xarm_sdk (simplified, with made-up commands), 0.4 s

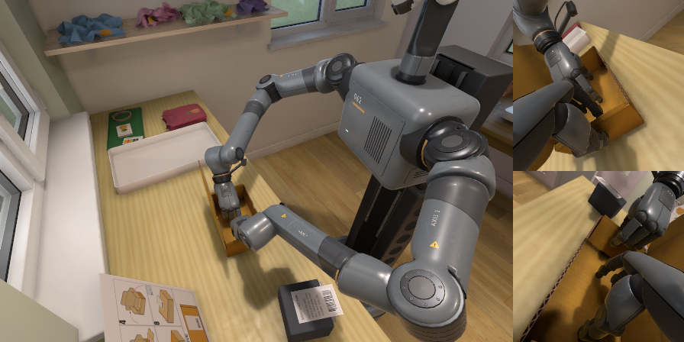R 499 -97 18, 1 0 -100, -1 100 0, 54, tips 16 -1 124, 28 95 125, 6 44 74, -13 41 65. L 480 35 49, 1 0 -100, -16 99 0, 4, tips 16 -32 122, 25 -61 123, 6 -45 66, -13 -41 61. Base. Camera 565 489 783, -19 -70 -69, -96 28 -2
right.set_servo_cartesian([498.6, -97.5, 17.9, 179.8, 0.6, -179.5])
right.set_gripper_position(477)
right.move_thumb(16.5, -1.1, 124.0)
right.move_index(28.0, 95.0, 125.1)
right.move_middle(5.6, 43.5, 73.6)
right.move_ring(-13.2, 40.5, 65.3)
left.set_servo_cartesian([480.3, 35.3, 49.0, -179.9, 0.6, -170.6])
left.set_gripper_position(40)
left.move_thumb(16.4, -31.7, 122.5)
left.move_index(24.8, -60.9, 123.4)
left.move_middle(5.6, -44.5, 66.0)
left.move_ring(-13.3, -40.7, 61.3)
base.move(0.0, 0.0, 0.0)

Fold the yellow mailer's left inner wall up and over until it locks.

right.set_servo_cartesian([498.1, -100.6, 4.0, 180.2, 0.1, -179.4])
right.set_gripper_position(487)
right.move_thumb(16.7, -2.6, 123.8)
right.move_index(27.9, 95.2, 125.2)
right.move_middle(5.6, 43.7, 73.4)
right.move_ring(-13.2, 40.5, 64.7)
left.set_servo_cartesian([481.7, 39.1, 31.7, -183.0, 0.0, -170.6])
left.set_gripper_position(1)
left.move_thumb(18.3, -45.8, 118.6)
left.move_index(23.6, -48.0, 119.0)
left.move_middle(5.6, -44.2, 68.4)
left.move_ring(-13.3, -41.4, 59.8)
